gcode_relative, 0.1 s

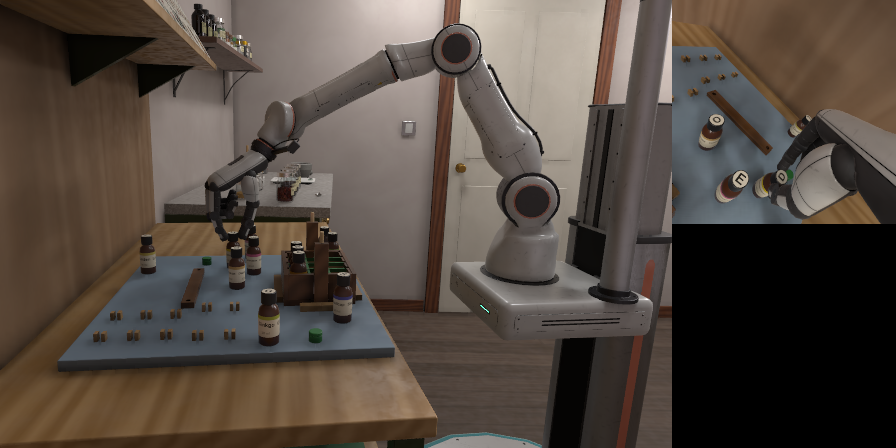R 715 -122 106, 0 0 -100, 96 26 0, 9, tips 21 44 177, 22 86 179, 9 62 105, -14 57 94, -30 56 84. Base. Camera 626 1004 365, -13 -97 -21, -99 13 2

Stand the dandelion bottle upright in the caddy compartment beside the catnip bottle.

G91 G1 X0.0 Y0.0 Z0.6 A0.0 B0.0 C0.0 S0.0
M100 (thumb) 1.6 5.4 -1.7
M100 (index) 1.4 -3.4 -2.1
M100 (middle) 0.1 0.3 -0.9
M100 (ring) 0.0 0.4 -2.4
M100 (little) 0.3 0.0 -1.2
